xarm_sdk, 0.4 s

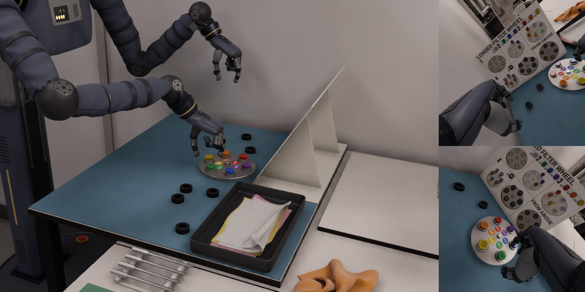R 535 50 71, 0 0 -100, 89 45 0, 31, tips 15 15 125, 15 79 126, 6 43 74, -10 40 66, -21 39 59. L 475 327 209, 0 0 -100, -100 -1 0, 27, tips 15 -18 125, 15 -76 126, 6 -43 74, -10 -40 66, -22 -39 59. Base. Camera 1059 -1116 670, -35 84 -41, 92 40 2
right.set_servo_cartesian([534.9, 49.8, 71.4, -180.0, -0.1, 116.9])
right.set_gripper_position(276)
right.move_thumb(15.1, 14.9, 124.5)
right.move_index(14.8, 78.7, 125.6)
right.move_middle(6.0, 43.4, 74.2)
right.move_ring(-9.7, 40.5, 66.3)
right.move_little(-21.4, 38.8, 59.3)
left.set_servo_cartesian([474.9, 326.6, 208.9, -180.0, 0.0, -89.2])
left.set_gripper_position(237)
left.move_thumb(14.9, -17.9, 124.5)
left.move_index(14.8, -75.9, 125.6)
left.move_middle(5.9, -43.3, 73.9)
left.move_ring(-9.9, -40.4, 66.0)
left.move_little(-21.5, -38.7, 59.5)
base.move(0.0, 0.0, 0.0)

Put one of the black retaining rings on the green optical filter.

right.set_servo_cartesian([528.5, -9.6, 67.7, -180.2, 0.0, 114.5])
right.move_thumb(15.0, 15.0, 124.5)
right.move_index(14.6, 79.3, 125.6)
right.move_middle(6.5, 43.7, 74.2)
right.move_ring(-9.8, 40.5, 66.4)
right.move_little(-21.2, 38.9, 59.3)
left.set_servo_cartesian([474.8, 326.4, 209.0, -180.0, 0.0, -89.2])
left.set_gripper_position(236)
left.move_thumb(15.0, -18.2, 124.4)
left.move_index(14.7, -75.7, 125.6)
left.move_middle(5.9, -43.5, 74.2)
left.move_ring(-10.0, -40.5, 65.1)
left.move_little(-21.2, -38.5, 59.5)
